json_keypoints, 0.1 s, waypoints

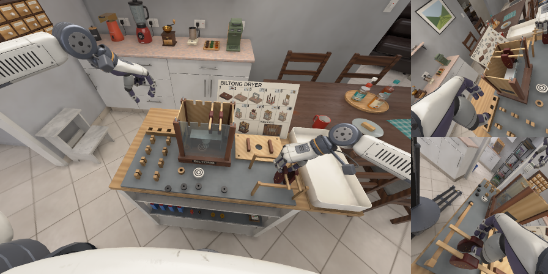R 456 -274 146, 0 0 -100, 1 100 0, 21, tips 15 28 124, 24 65 125, 7 65 125, -10 40 66, -22 39 60. L 569 277 368, 0 0 -100, -77 64 0, 39, tips 15 -20 124, 23 -73 126, 6 -73 125, -10 -40 66, -22 -39 59. Base. Head 6 50. Camera 127 8 691, 64 7 -76, 11 -99 0
{"right": {"points": [456.8, -273.9, 266.1, 456.3, -294.3, 146.1, 456.6, -253.0, 146.2], "thumb": [15.1, 28.5, 124.3], "index": [23.7, 64.9, 125.3], "middle": [6.5, 64.6, 125.2], "ring": [-9.9, 40.3, 65.9], "little": [-21.7, 39.5, 59.5]}, "left": {"points": [568.7, 277.5, 487.7, 546.2, 295.9, 367.6, 591.1, 258.2, 367.8], "thumb": [14.8, -19.7, 124.4], "index": [23.3, -73.4, 125.9], "middle": [6.0, -73.2, 125.4], "ring": [-10.3, -39.6, 65.6], "little": [-21.7, -39.4, 59.3]}, "base": [0.0, 0.0, 0.000], "head": [0.107, 0.867]}

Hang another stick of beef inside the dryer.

{"right": {"points": [457.0, -273.5, 266.9, 456.6, -293.7, 147.0, 456.7, -254.3, 146.9], "thumb": [15.2, 31.0, 124.3], "index": [23.6, 63.4, 125.3], "middle": [6.5, 62.2, 125.2], "ring": [-9.9, 41.3, 65.4], "little": [-21.5, 39.5, 59.6]}, "left": {"points": [568.6, 277.7, 487.8, 546.2, 296.0, 367.8, 591.0, 258.3, 367.9], "thumb": [14.9, -19.8, 124.4], "index": [23.3, -73.6, 125.9], "middle": [6.0, -73.1, 125.4], "ring": [-9.3, -39.0, 66.0], "little": [-21.5, -39.4, 59.4]}, "base": [0.0, 0.1, 0.000], "head": [0.119, 0.864]}
